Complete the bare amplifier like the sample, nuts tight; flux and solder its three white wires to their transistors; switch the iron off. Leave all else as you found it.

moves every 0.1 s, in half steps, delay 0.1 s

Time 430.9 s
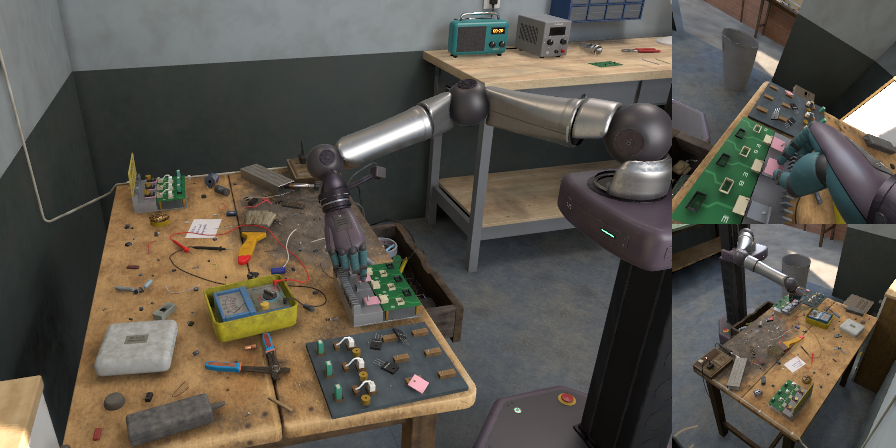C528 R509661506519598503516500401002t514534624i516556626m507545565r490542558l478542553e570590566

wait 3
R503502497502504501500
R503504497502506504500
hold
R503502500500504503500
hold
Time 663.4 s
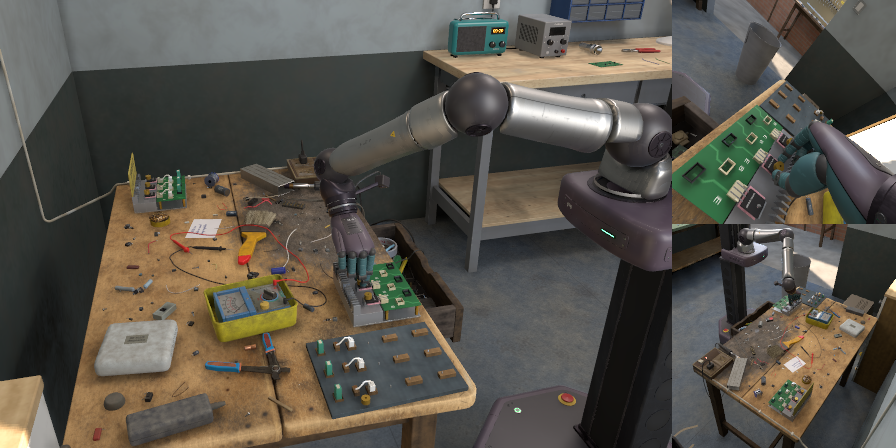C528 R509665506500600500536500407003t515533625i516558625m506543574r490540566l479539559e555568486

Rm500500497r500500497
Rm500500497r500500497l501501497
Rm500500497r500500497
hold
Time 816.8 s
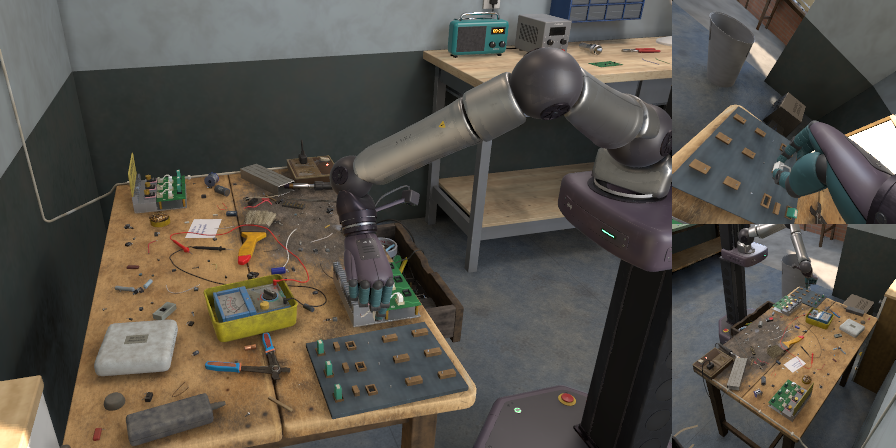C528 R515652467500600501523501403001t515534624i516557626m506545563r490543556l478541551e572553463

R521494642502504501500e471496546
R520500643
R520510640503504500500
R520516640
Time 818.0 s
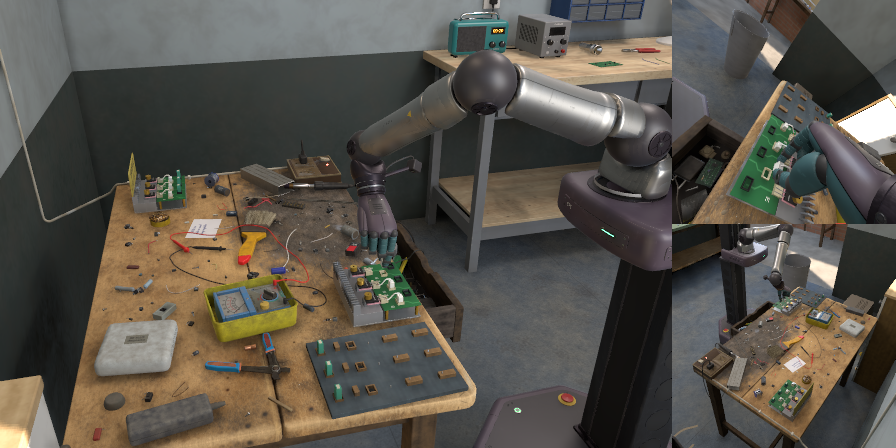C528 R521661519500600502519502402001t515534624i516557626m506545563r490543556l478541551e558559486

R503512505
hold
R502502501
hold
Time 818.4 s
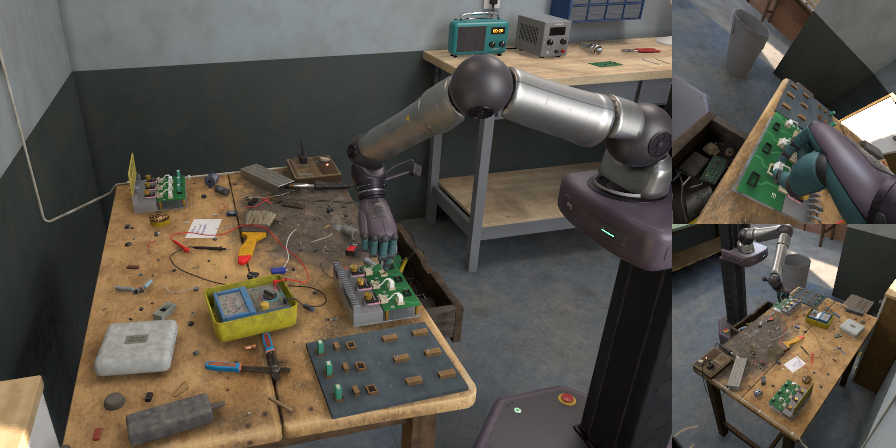C528 R522663520499600502519503402001t515534624i516557626m506545563r490543556l478541551e557561487

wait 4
R500502503494502498500
R500506506488502495500
R500510506488502495500
R500510503
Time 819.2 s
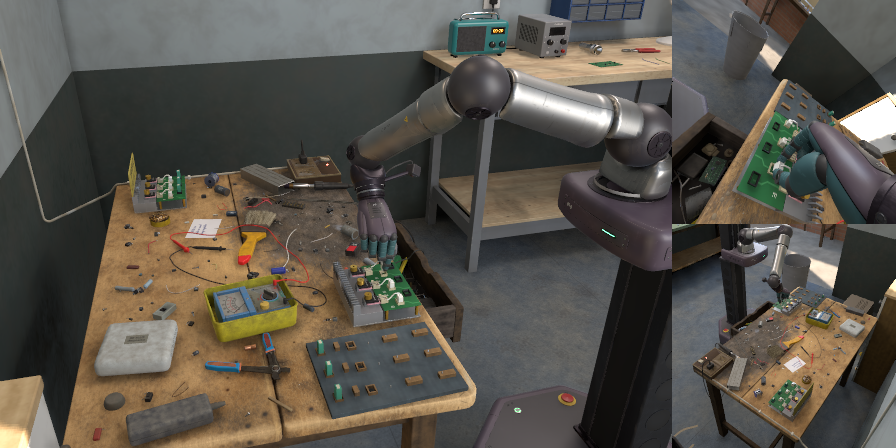C528 R522664520501600499519498402001t515534624i516557626m506545563r490543556l478541551e555563490

R502510501
R501508498497500500500
R502508501
R502508501
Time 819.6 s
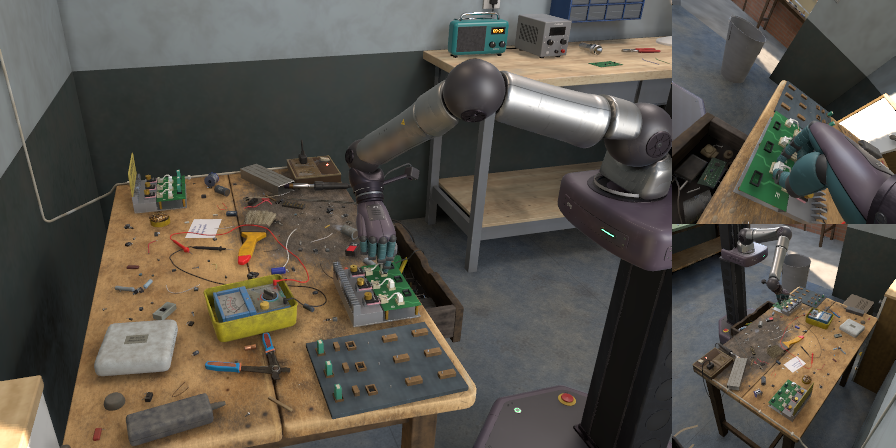C528 R522665520502600497518497402001t515534624i516557626m506545563r490543556l478541551e555564491

hold
hold
hold
hold
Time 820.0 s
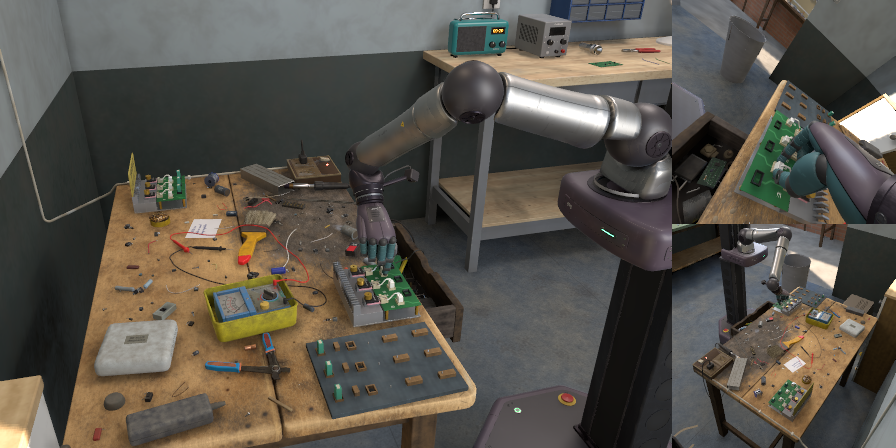C528 R522666520502600496518496402001t515535624i516557626m506545563r490543556l478541551e554564492

Rt501505499i500495498
Rt500499500i500499500
Rt500498500i500502500
Rt500496500i500504500
Rt500495500i499507500m500500502r500499502l500499501
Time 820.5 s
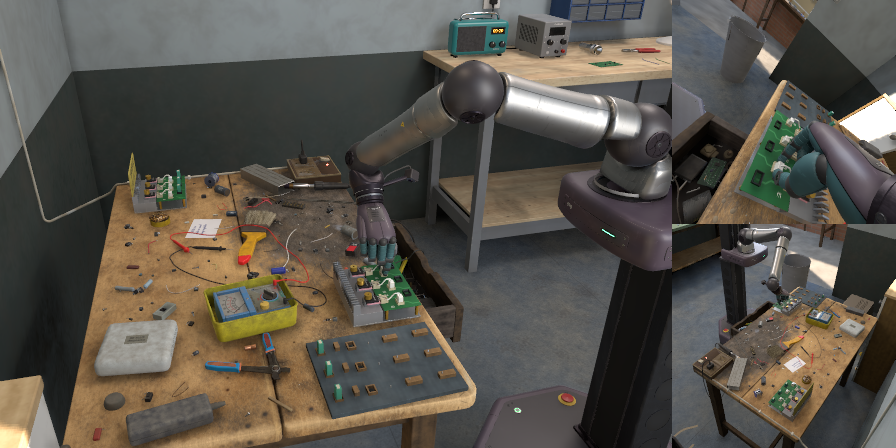C528 R522666520502600496518496402004t515533624i516558626m506545563r490543556l478541551e554564492

Rt500497500i499506500m500501504r500497503l501497503
Rt500499500m500500505r500499505l500498505
Rm500498508r500499503l500499503
Rm500498506r500500502l500500502
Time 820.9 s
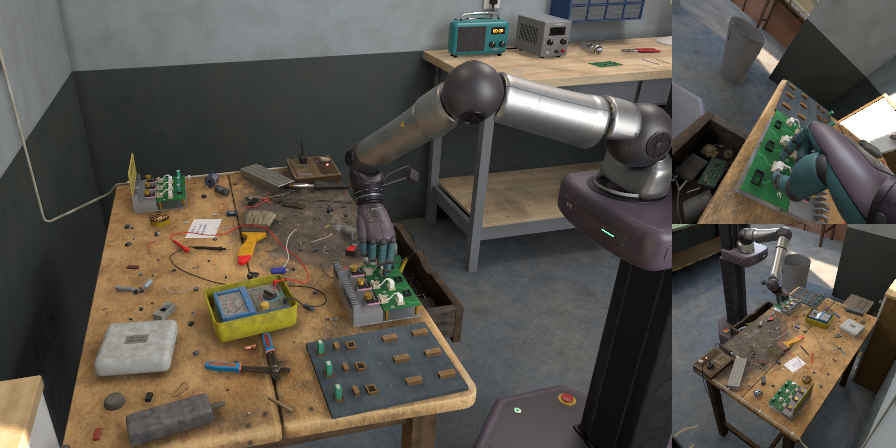C528 R522666520502600496518496402011t515529624i515565626m507545567r490541560l478539555e554565492

Rr500500502l501500502
R500496500m500500502r500500502
R500492500r500500502
R500488500m500500502r500500502l500500502
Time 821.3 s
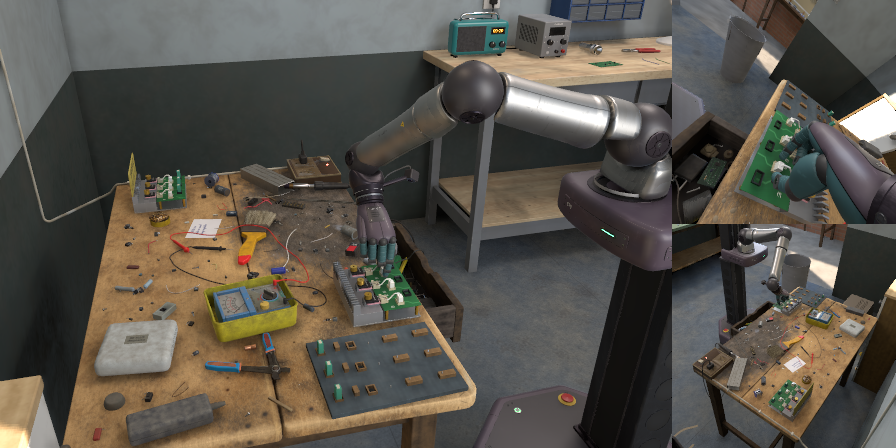C528 R521666520502600496518496402010t515529624i515565626m507543573r490541563l479539557e554565492

R503482500502496501500r500500502
R501482498506494502500r500500502l500500502
R501486498507492504500
R501490498506492502500r500499501
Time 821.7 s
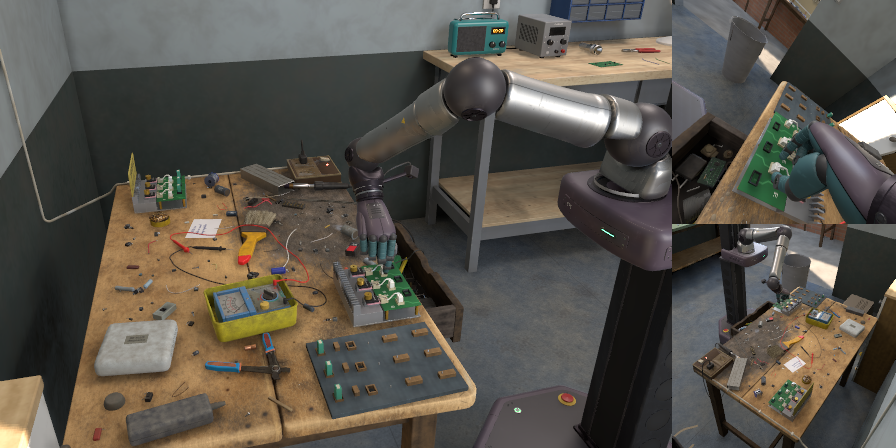C528 R521664520501600498521498402010t515529624i515565626m507543574r490541565l479539559e555563490

hold
R500496500502496501500
R500498500
hold
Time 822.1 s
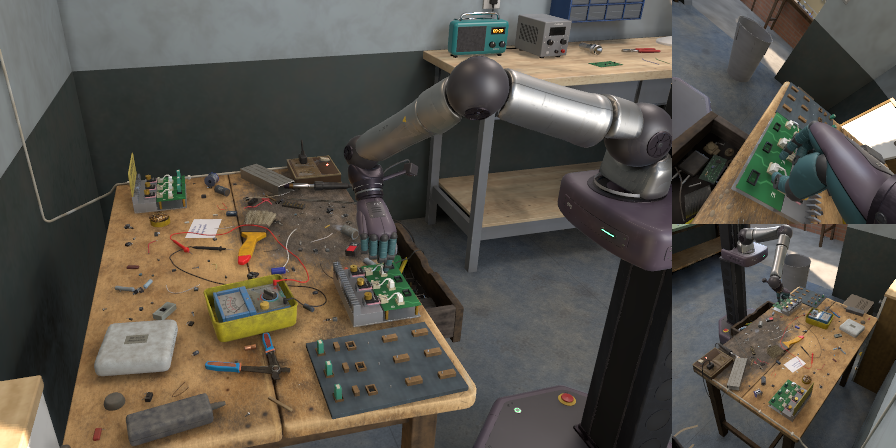C528 R521663520500600500523500403010t515529624i515565626m507543574r490540566l479539560e556562489

hold
R502500501t500504500i500494500
R502502501
Rt500504500i501493499
Rt500504500i501493499
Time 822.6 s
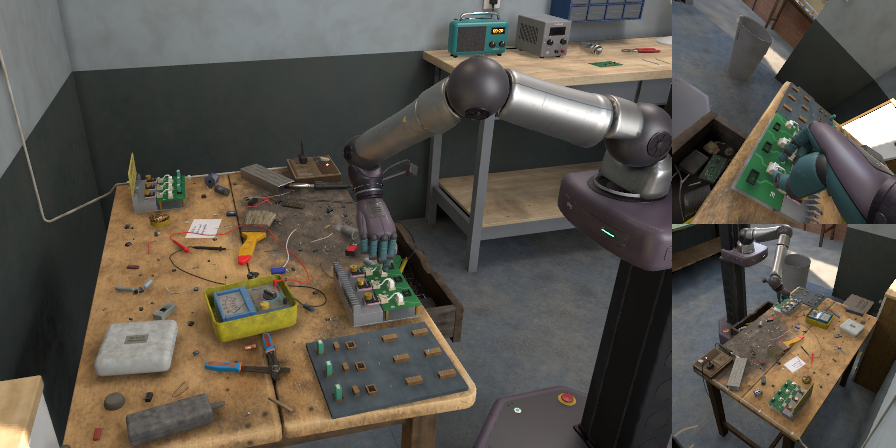C528 R521663520500600500523500403005t515532624i515561626m507543574r490540566l479539560e556562489

Ri501495500
Rt500504500i500496500
Rt500504500i500496500
Rt500504500
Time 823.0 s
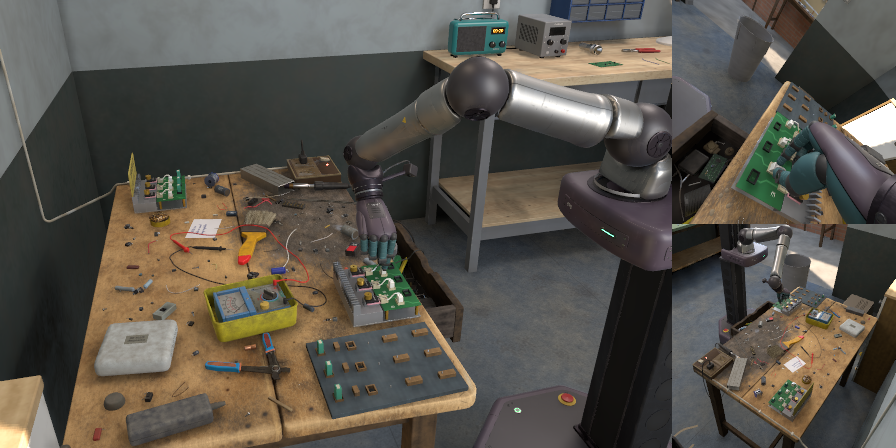C528 R521663520500600500523500403000t515536624i516554626m507543574r490540566l479539560e556562489

R503500500t500504500
R503504500t500502499i501496499m500500499
R503508500t500504498i501494498m500500497r500501498l500501498
R503512500r500500497l501500497
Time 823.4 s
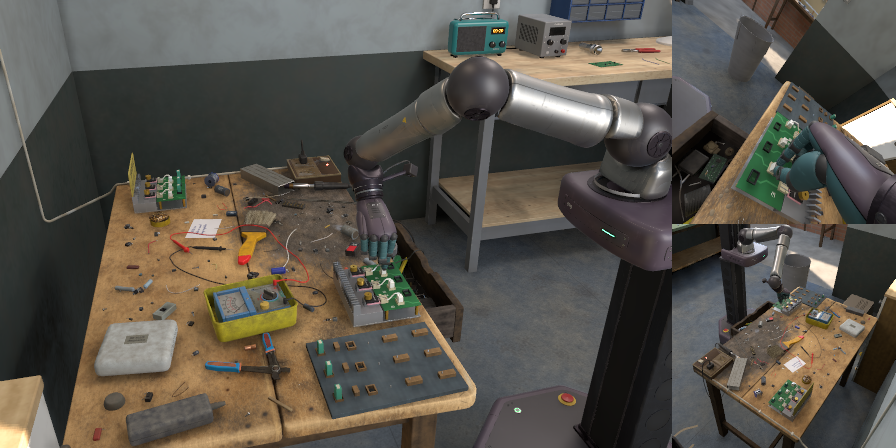C528 R521663520500600500523500403000t515538625i516553626m507543574r490540566l479539560e556562489

R503514500t501506498i501494498m500500497r500500497l501500497
R502518501t501506499m500500497r500500497l500500498
R502520501
R503520503m500500497r500501498l500501498
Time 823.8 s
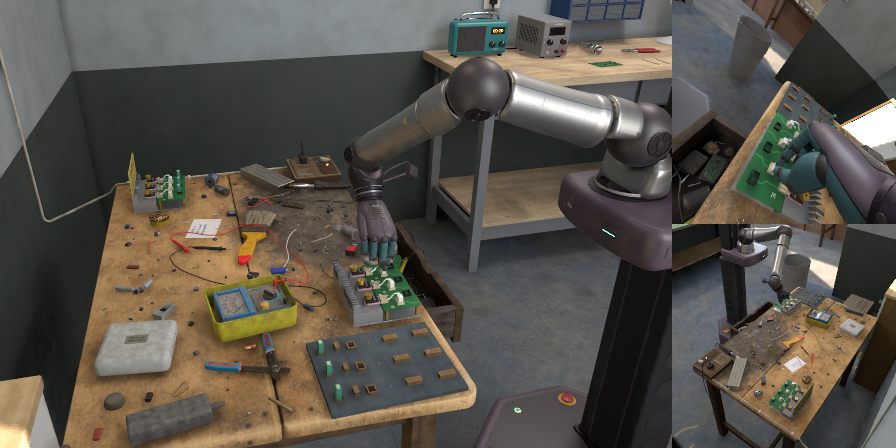C528 R521664520500600500524500403000t515538624i517552625m507543570r490540562l479539556e555563489

hold
hold
R503508503t500504499i500496499
R503498503t500502500i500499500
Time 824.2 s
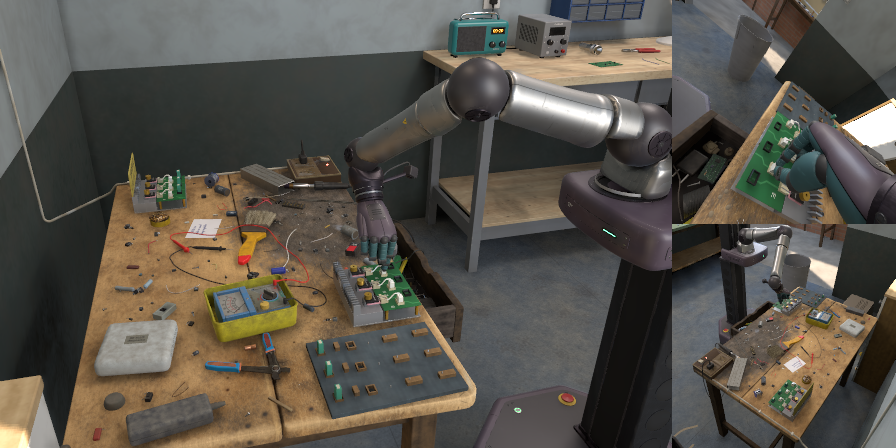C528 R521664520500600500523500403000t515538624i517551625m507543567r490541560l479540554e555563489

R500496503t500499500i500501500m500500501
Rt500497500i500503500
Rt500495500i499505500
Rt500489500i498515499m500500503r500500502l500500502
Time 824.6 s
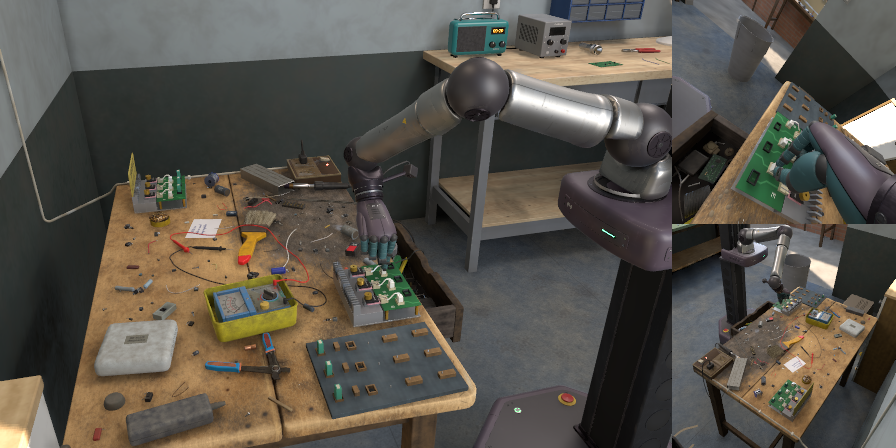C528 R521664520500600500523500403000t515536625i517552626m507543568r491541560l479540554e556563489

Rt500493500i498518498m500500504r500498503l500500503
Ri498519496m500500504r500498503
R503498500t500501500i499505500r500500502l500500502
Rt500501500i500497502m499500502r500500502
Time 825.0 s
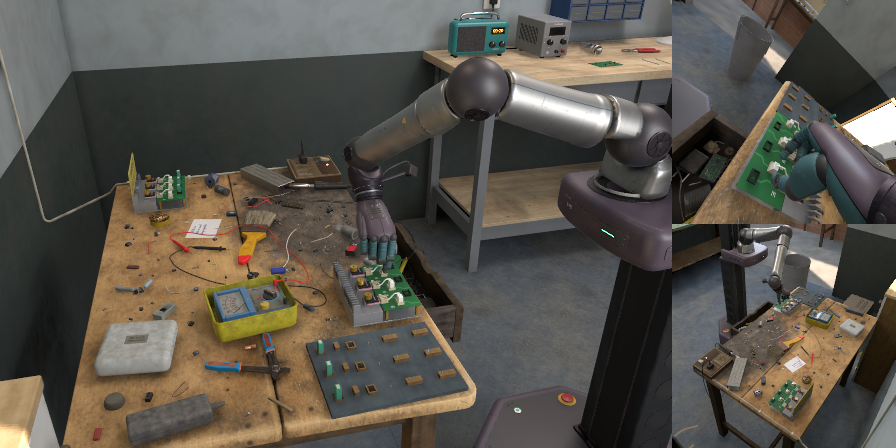C528 R521664520500600500523500403012t515528625i515568624m507543572r491539563l479540557e556563489

Ri501493502
Rr499500502l500499501
Rt500501500i500498500l500499502
R502496501i500499500l500499501
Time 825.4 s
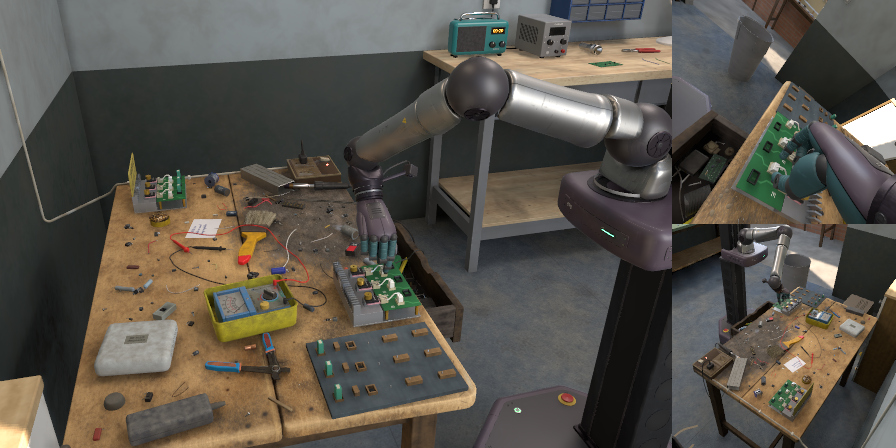C528 R521664520500600500523500403010t515529625i515565626m506543574r490539565l478540558e556562489

R500492500
R498482496500504500500
R493474486500512500500
R483464470500526500500e515476476
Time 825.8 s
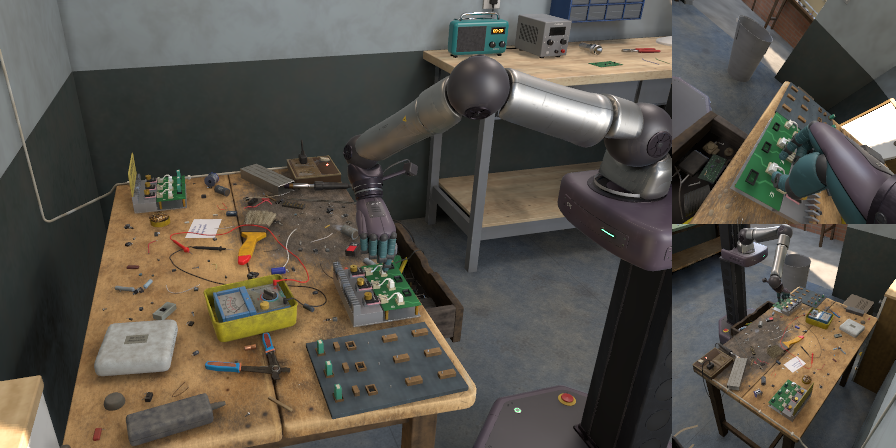C528 R521662520500600500523500403009t515530625i515565626m506543574r490540566l478539559e556562489

R472458450500542500500
R454458424500562500500
R443460404500578500500
R431470386500592500500
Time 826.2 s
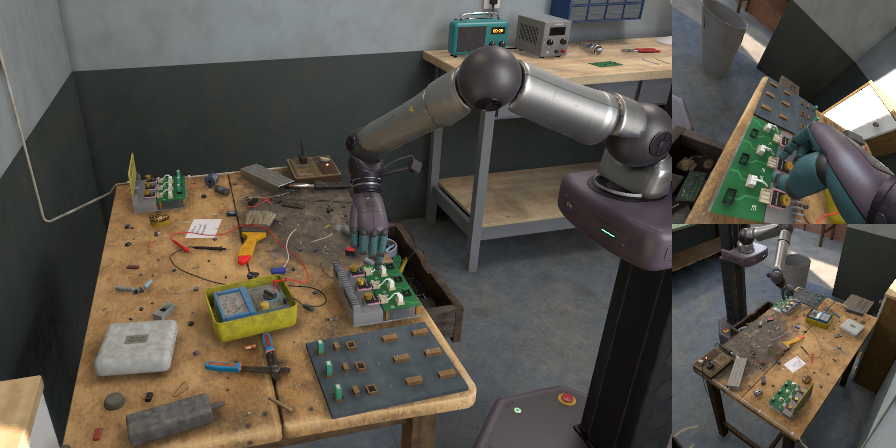C528 R516656512500600500500500400009t515530625i516565626m506543574r490540566l478539559e559557485

R426478377500600500500
R425488373500604500500
R423496371499606502500
R425508373500606503500
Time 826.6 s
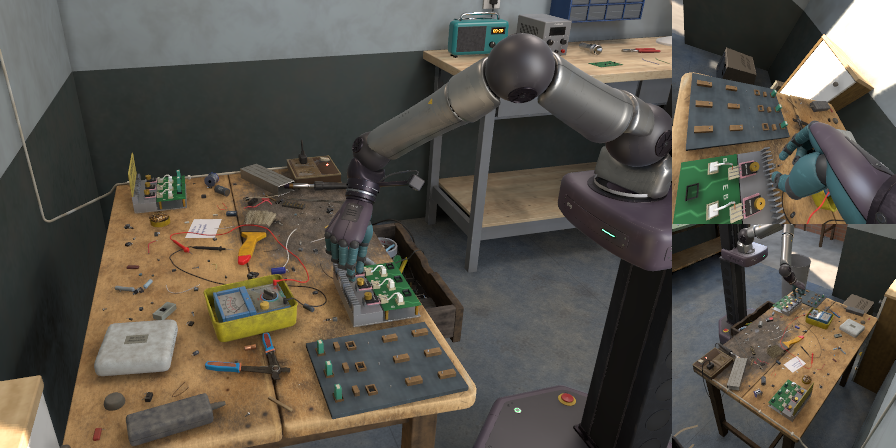C528 R505653493501600500450501413009t515530625i516565626m506543574r490540566l478539559e567551473

R426518374500604503500e564514400
R434528386500594503500e555530408
R442534401500580503500e542540423
R457538427500560503500e527542444
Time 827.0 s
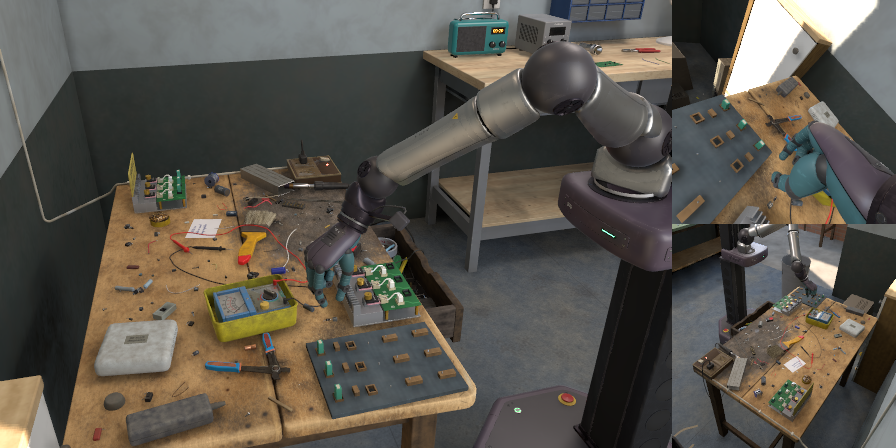C528 R492657472501600500410501456009t515530625i516565626m506543574r490540566l478539559e578552456

R469536450500542503500
R484532473502524501500
R492522488
R498514496
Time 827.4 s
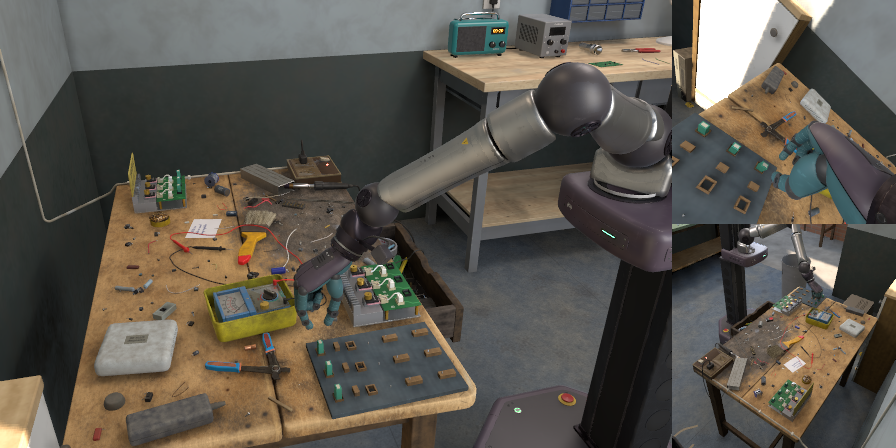C528 R488662466500600500404500473009t515530625i516565626m506543574r490540566l478539559e580557451

hold
hold
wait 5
R501504498
R503512497499502502500
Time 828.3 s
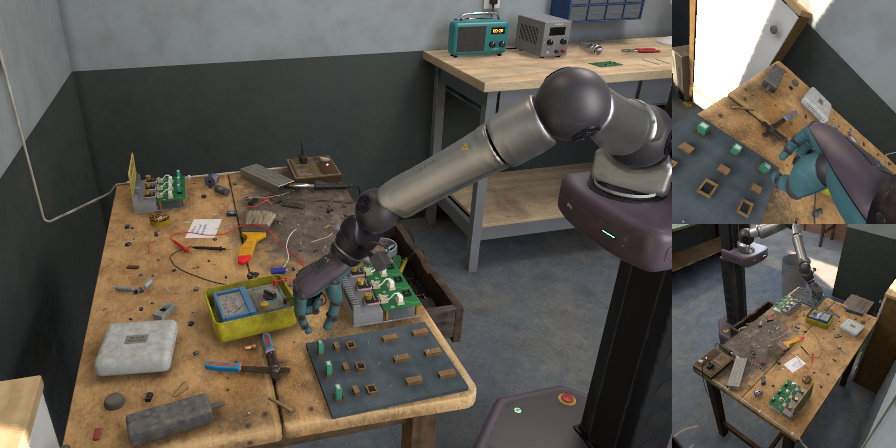C528 R488663465500600500404500473009t515530625i516565626m506543574r490540566l478539559e580558451

R503524490
R505532488
R503534490
R504530493
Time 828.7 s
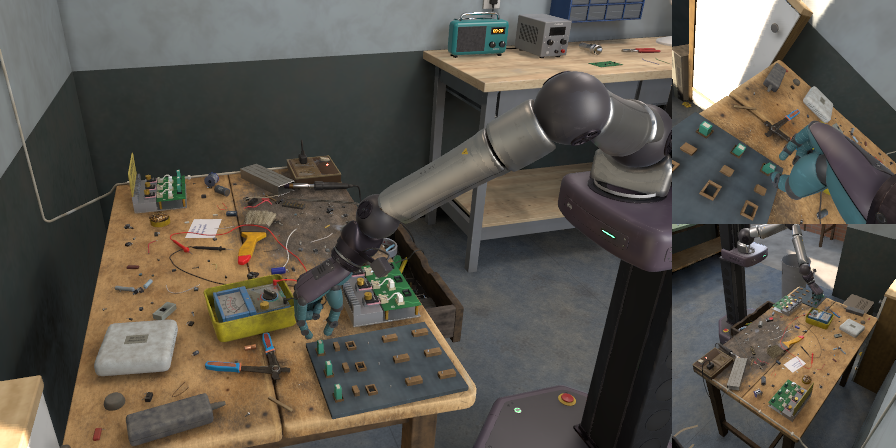C528 R488666464500600500403500474009t515530625i516565626m506543574r490540566l478539559e579560450

R503524497
R503516500
hold
hold
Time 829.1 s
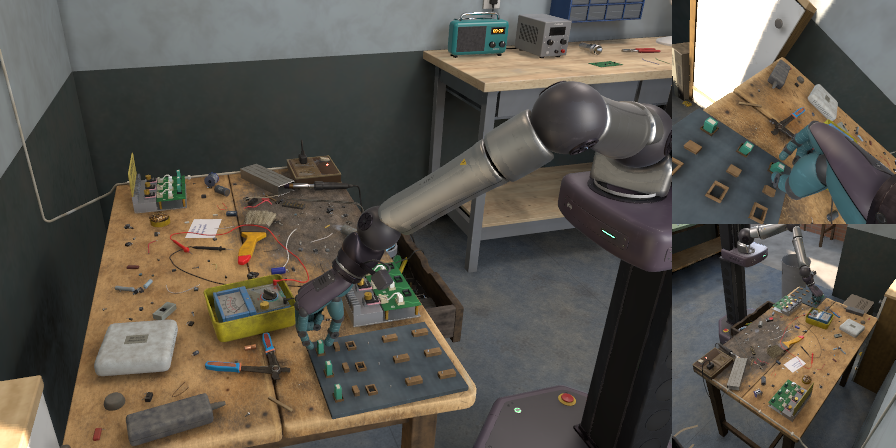C528 R489671463500600500403500474009t515530625i516565626m506543574r490540566l478539559e579563449

hold
Rt500506500i500494500
hold
Rt500506500i500493500
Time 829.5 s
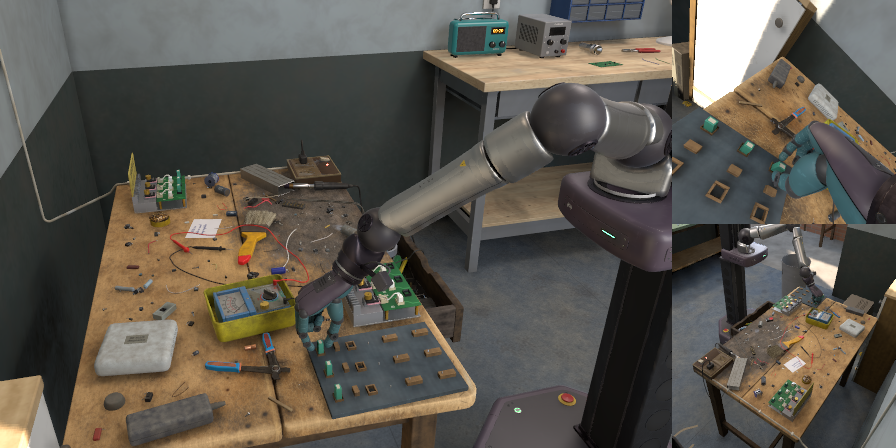C528 R489671463500600500403500474005t515533625i516562626m506543574r490540566l478539559e578563449

Rt500506500i501493500
Rt500505500i501493500
Rt500504498i501495498
Rt501508497i502491496m500500498r500501498l501500499
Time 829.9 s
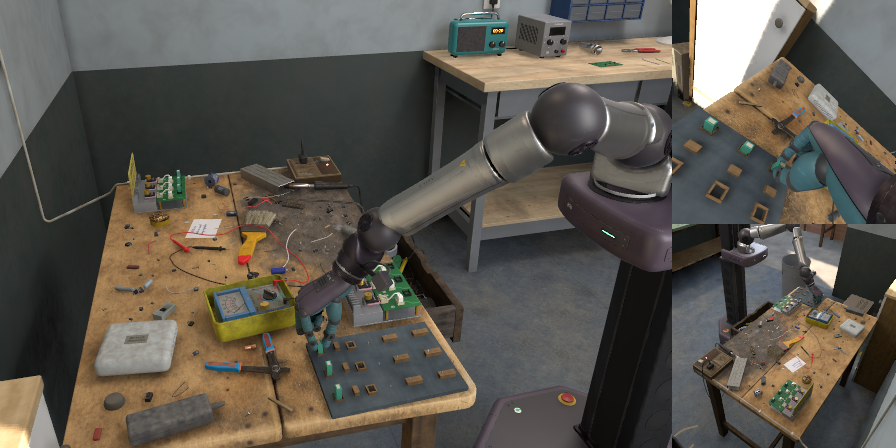C528 R489671463500600500403500474000t515536626i516557627m506543574r490540566l478539559e579563449

Rt502512495i502490495m501500497r500500497l501501497
Rm501500497
Rm500500497r500500497l501500497
Rt501510497m500500497r500500497l501500498
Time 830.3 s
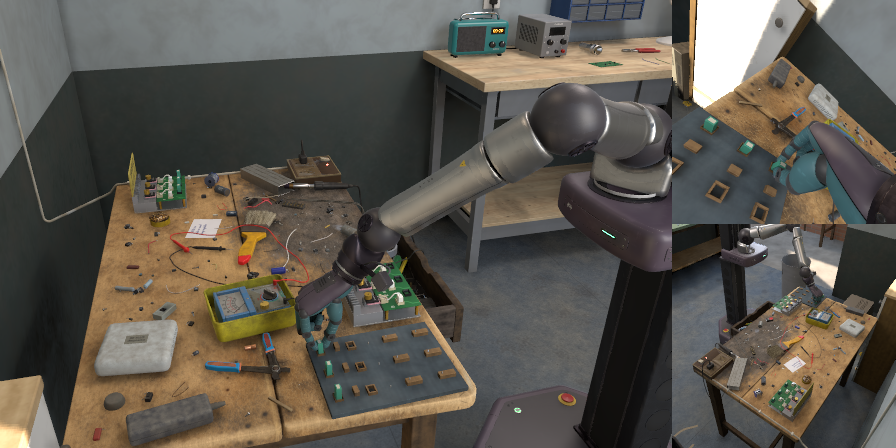C528 R489671463500600500403500474000t515537624i517556626m507543571r490540563l479540557e578563449

hold
Rm500500497r500500497l500500498
hold
Rm500500497r500501497l500500498
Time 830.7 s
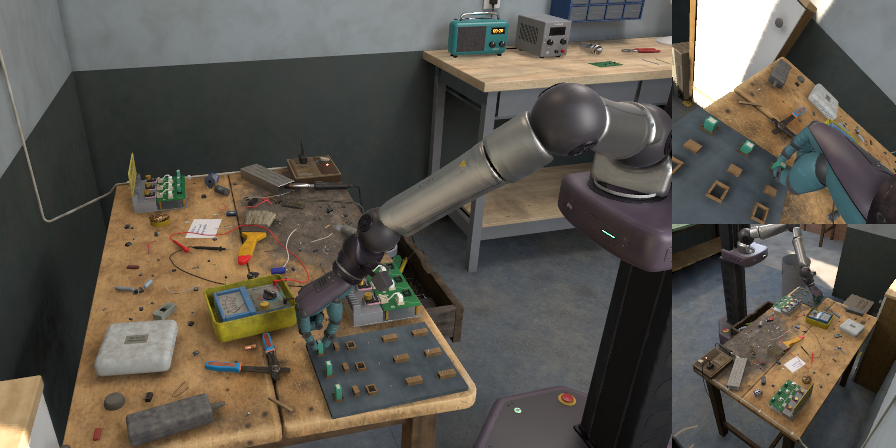C528 R489671463500600500403500474000t515537624i517556625m506543567r490540559l479540554e578563449

hold
R500496503m500500497r500501498l500501498
R500492503
R500478503
R503462503t502510497i501490497m500501499r500502499l500501499e511478499
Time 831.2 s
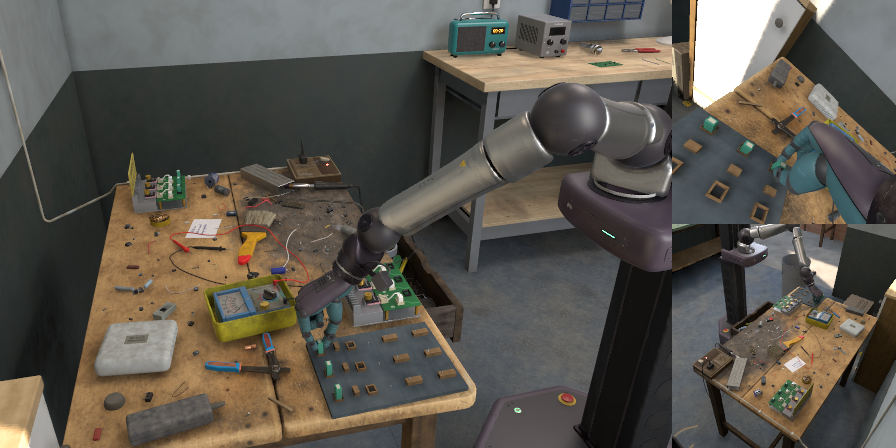C528 R489670463500600500403500474000t515537624i517556625m507544564r490541557l478541552e579562449

R508442506500502500500e518462500
R517428514e528448501
R533420529500504500500e535436506
R550422546500506500500e540430508
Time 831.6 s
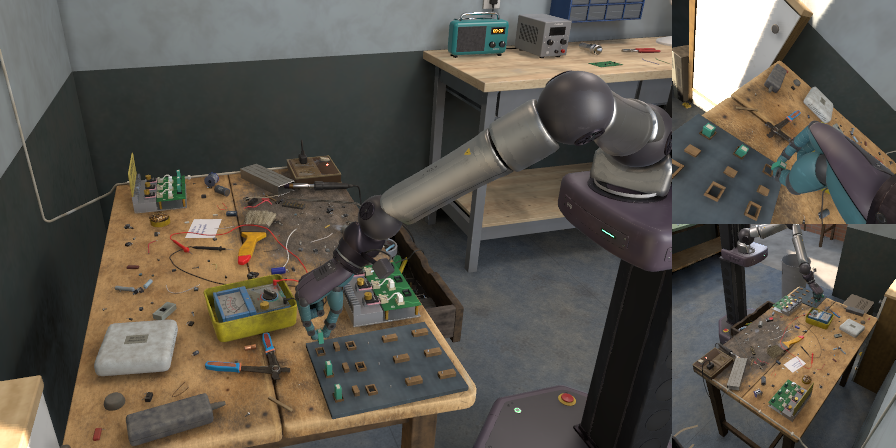C528 R489664463500600500403500475000t515537624i516556626m507544563r490542556l478542551e581558449

R572436564500508500500e543430508
R588452578499510502500e542438507
R601470588499510502500e539450504
R605482595499512502500e533462502
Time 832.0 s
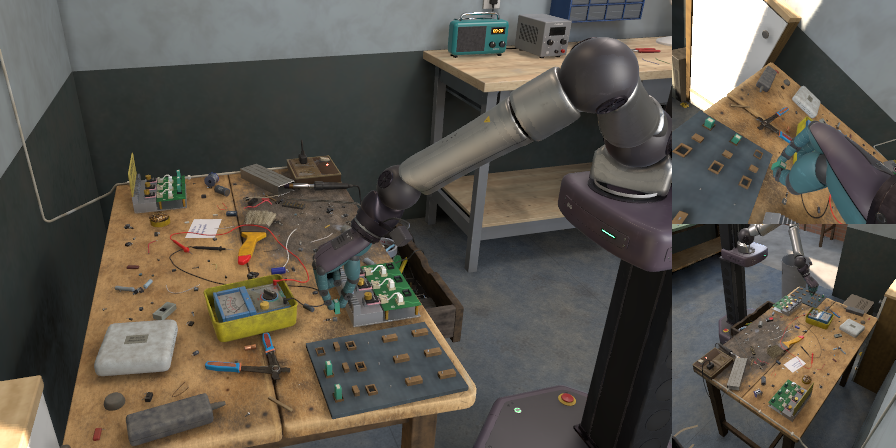C528 R498653471499600500402499478000t515537624i516556626m507545563r490542556l478542551e587547450

R610494596500512500500e527476499
R609504598500512500500e517490496
R607516594500512500500e505506491
R601524588499512502500e492520491
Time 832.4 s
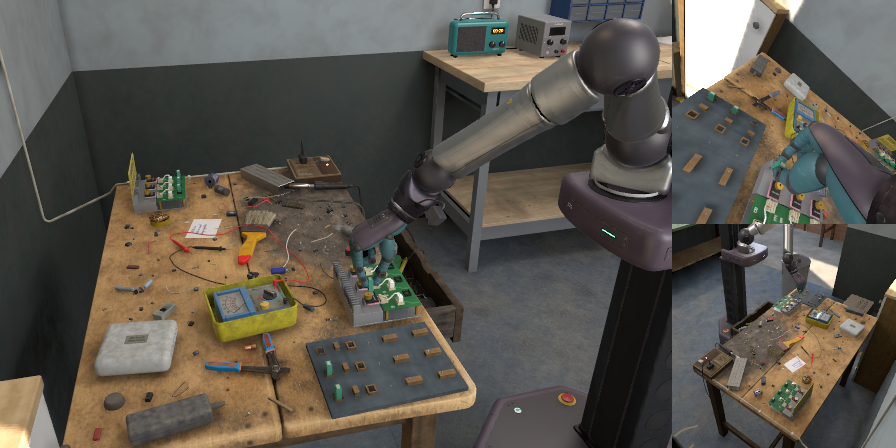C528 R517651488498600500401498485000t515537624i516556626m507545563r490542556l478542551e593542450

R587532577499510502500e481534489
R570538563499508502500e474544491
R548540546e471548488
R529538530e474544491
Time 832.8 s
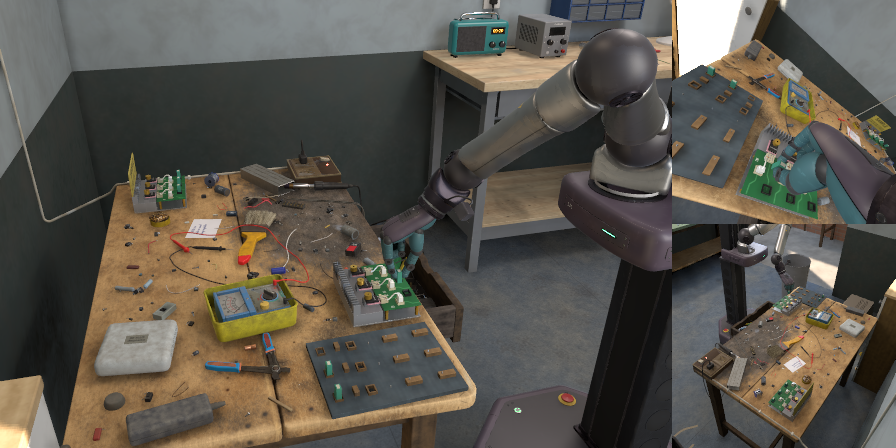C528 R529656498497600499401497490000t515537624i516556626m507545563r490542556l478542551e591546449

R515530516e480534493
R508524506
hold
hold
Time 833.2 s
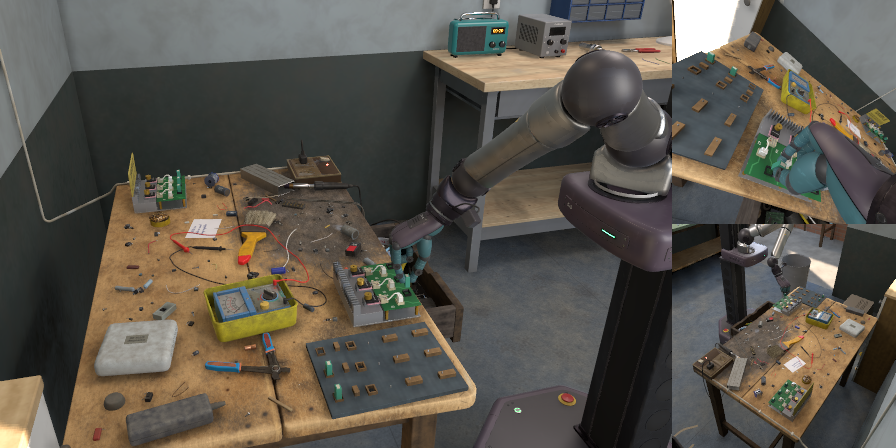C528 R532661502497600499400497491000t515537624i516556626m507545563r490542556l478542551e587553447

hold
hold
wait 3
R503504503500492503500
R505508504500484506500
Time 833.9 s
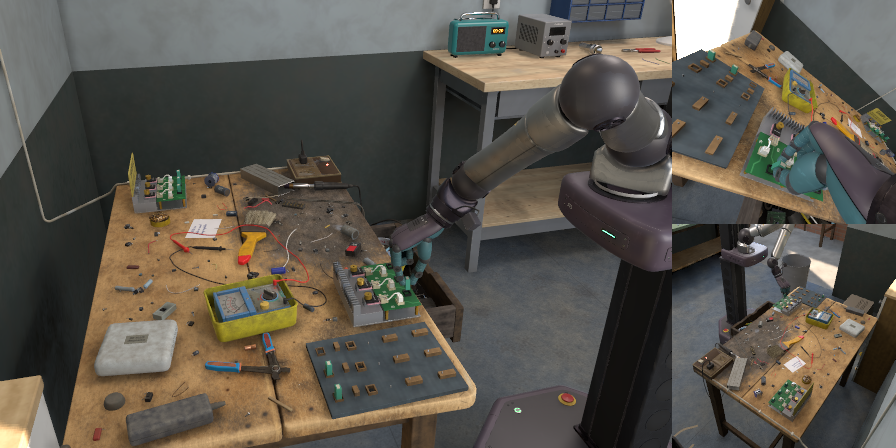C528 R532662501497600499400497491000t515537624i516556626m507545563r490542556l478542551e586553447

R505512504
R503510503499490504500
R502510501
R502508501
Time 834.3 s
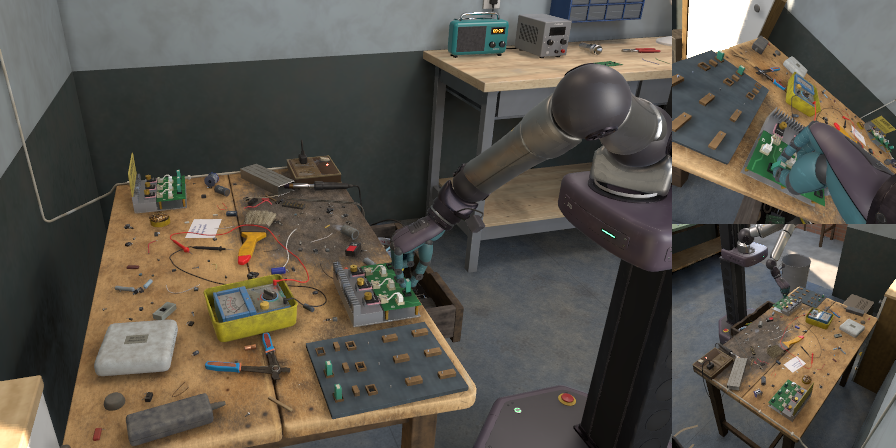C528 R533664502495600499401495484000t515537624i516556626m507545563r490542556l478542551e584556447

R500508503
R500508503
hold
hold
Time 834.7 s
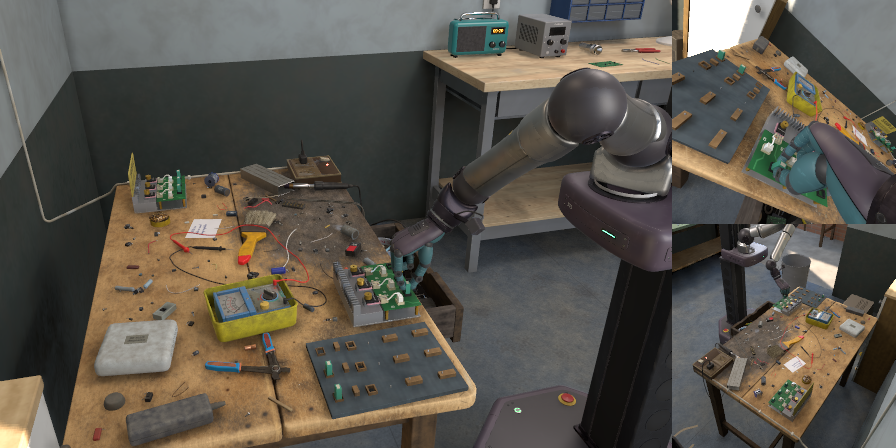C528 R532665502495600499401495484000t515537624i516556626m507545563r490542556l478542551e583558447

hold
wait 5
Rt501505498i501495498
Rt499500500i500499500
Rt500498500i500502500
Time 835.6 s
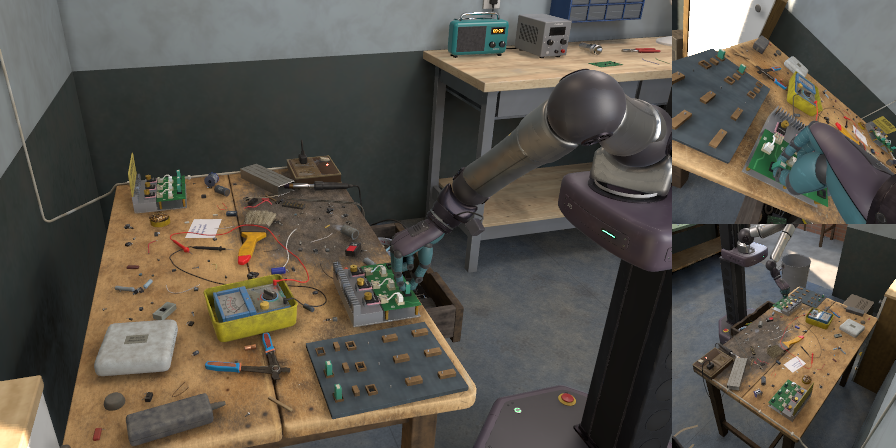C528 R532665502495600499401495484000t515536624i516557626m507545563r490542556l478542551e583558447

Rt500496500i499504500
Rt500494500i499507500m500500502r500499502l500499501
Ri499506500m500497504r500497503l501497503
Rt500498500i500503500m500499507r500499506l501498505
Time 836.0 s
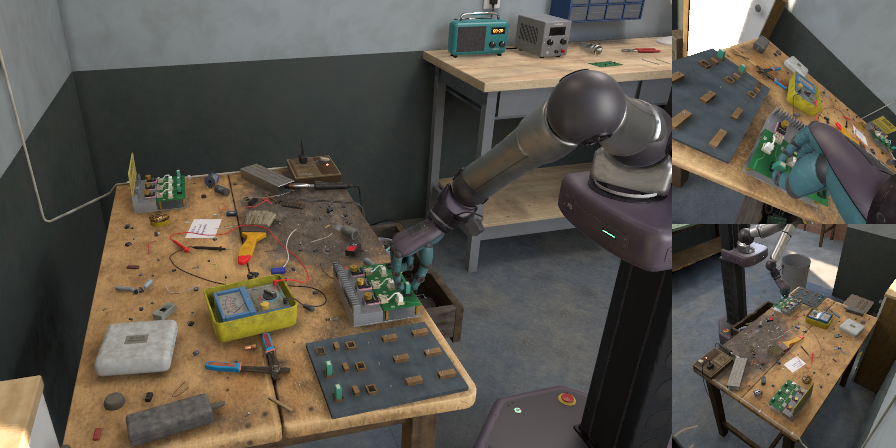C528 R532665502495600499401495484008t515531624i515563626m507544565r490541558l478540552e583558447

Rm500500504r500499504
Ri500499500m500500503r500500503l500500502
Rm500500502r500500502l500500502
R502496504m500500502r500500502
R502490504m500500502r500500502
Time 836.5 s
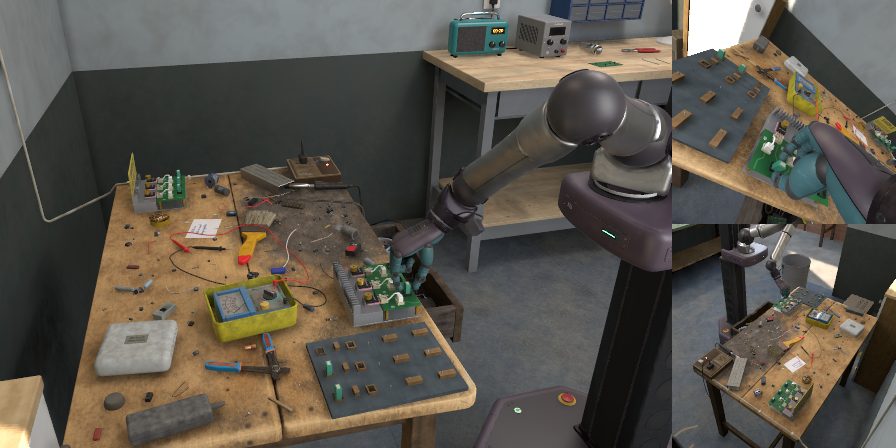C528 R532665502495600499401495484007t515531624i515563626m507543570r490540563l478539557e583558447

R500484503500498500500m500500502r500500502l501500502
R500476500501496498500m500500502r500500502
R498476499502492494500m499500502l500500502
R497480500502488491500m499501502l500500501
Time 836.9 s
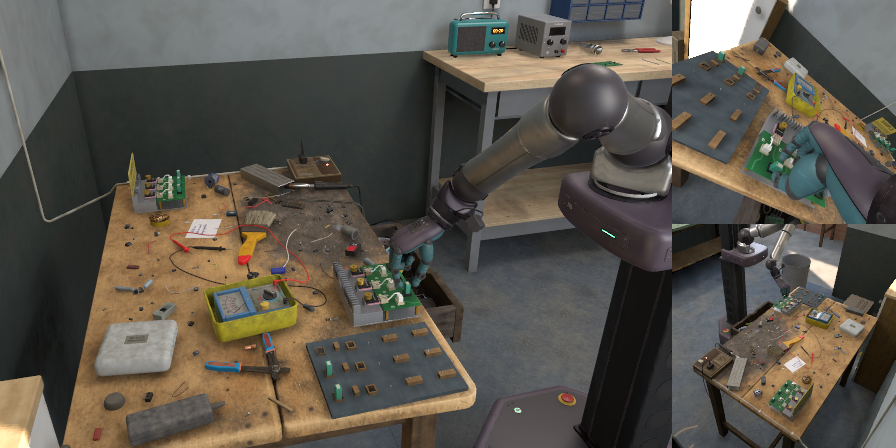C528 R532662502496600499402496482007t515531624i515563626m507543573r490540566l479539559e584555448

R496486502502488491500e499484510
R497492503501492493500
hold
hold
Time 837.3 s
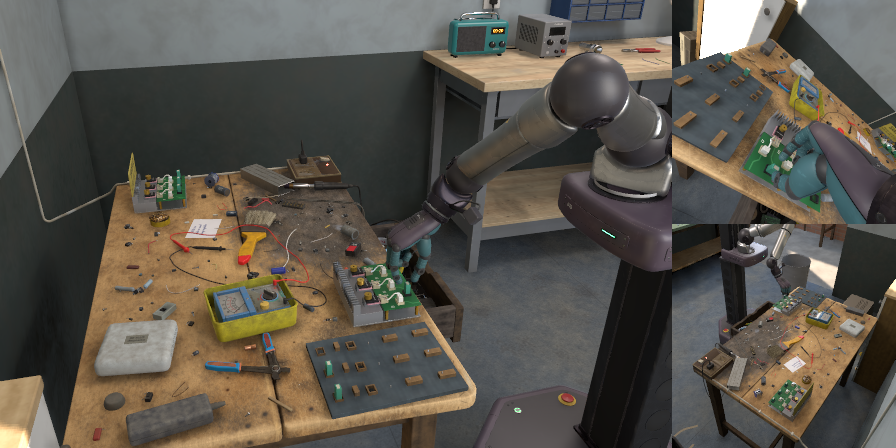C528 R532661502500600500403500477008t515531624i515563626m506544574r490540566l479539559e584553449

hold
hold
R502500501t500505500i501493500
hold
Rt500505500i501493499
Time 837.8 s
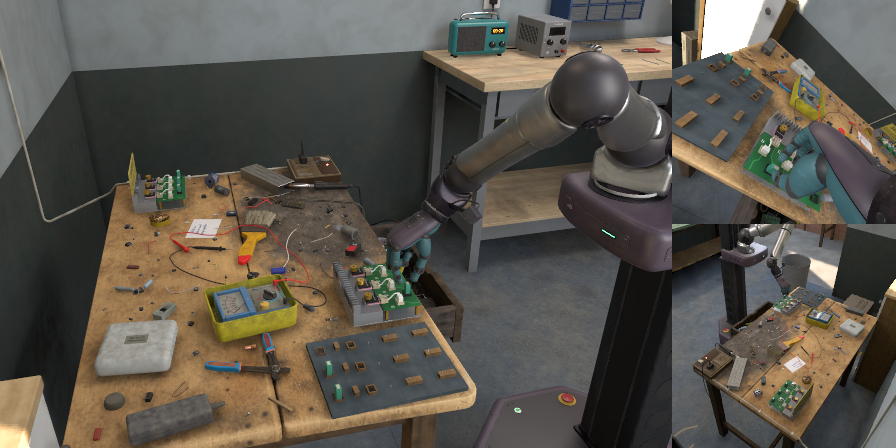C528 R532661502500600500403500477004t515533624i516560626m506544574r490540566l479539559e584553450

Rt500504500i501493499
Rt500504500
Rt500504500i500496500
Rt500505500
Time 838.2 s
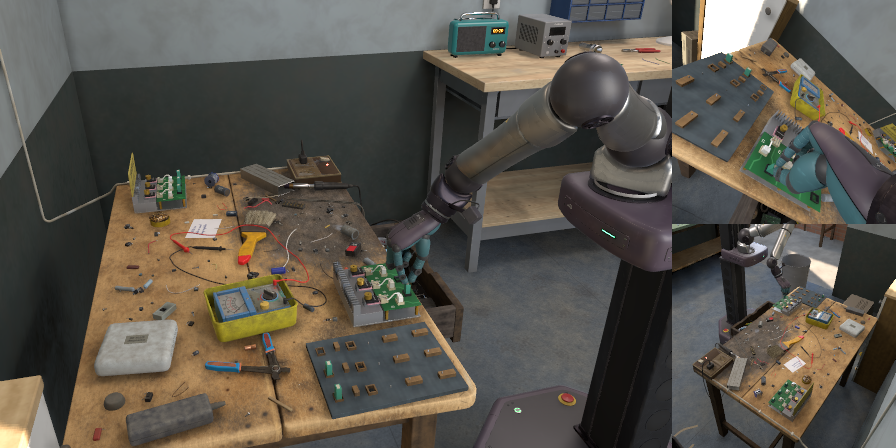C528 R532661502500600500403500477000t515538625i517552626m506544574r490540566l479539559e584553449

Rt500503500i500499500
Rt500506498i501493498m500500499r500500499l500500499
Ri501494498m501500497r500500497l500500498
Ri501494498l501500497
Rm500500497r500500497
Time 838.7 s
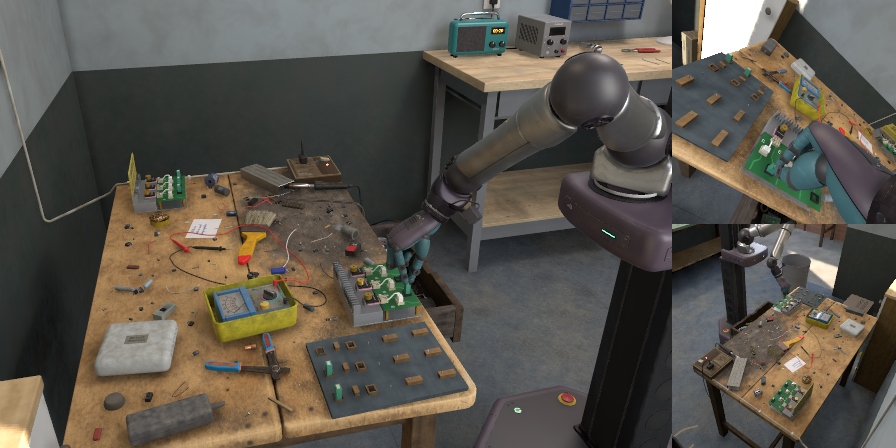C528 R532661502500600500403500477000t515540625i517551626m506544573r490540565l479539558e584553449

Rm500500497l500501498
Rm500500497r499501498
R502502501i501496499l500501499
R502506501
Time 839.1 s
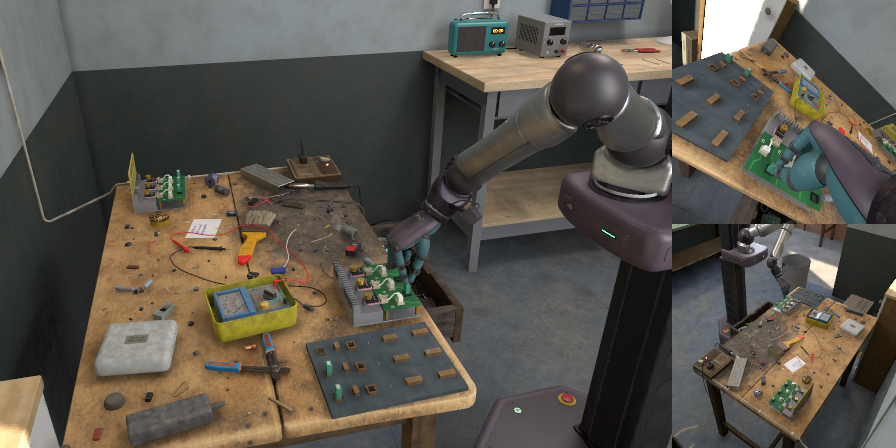C528 R532661502500600500403500477000t515540624i517551625m506544569r490541561l479540555e584553449

R502510501t501504498
R503510503
R503512503t501508497i501492497
R503514503t501512496i502488495m500501498r500501498l500500498
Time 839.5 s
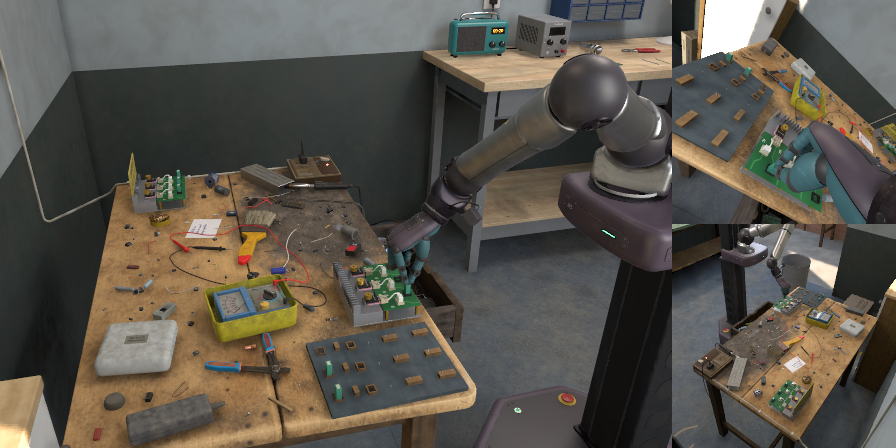C528 R532662502500600500403500477000t515540624i517551625m507544568r490541561l479540555e583554449

R503516503m500500497r500501497
R504518501t501513496m500500497l500501498
R504518501m500500497r500501497l500501498
hold
